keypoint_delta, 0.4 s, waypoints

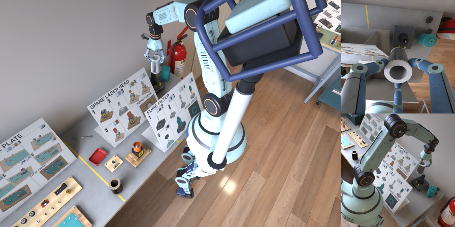R -41 812 1003, 0 100 -1, 90 0 43, 50, tips 0 -33 146, 29 17 146, -29 17 146. Base. Camera 1121, 5 80 59, 100 -6 0

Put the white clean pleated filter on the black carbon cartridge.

R484514546512501513488500493t500509498i490494497m510494497
